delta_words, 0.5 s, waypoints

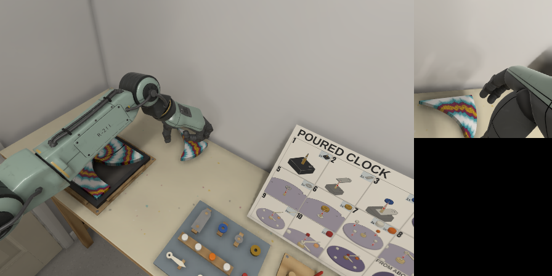R -4 565 532, -3 99 12, 96 -1 28, 86, tips 19 3 149, 31 108 150, 9 109 150, -13 49 80. Base. Camera 666, 8 73 68, 99 -12 0

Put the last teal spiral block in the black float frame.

R right 44 up 4 away 23 tipaway 2 cw 6 open 1t500501500i500500500m500500500r500500500 B500500500
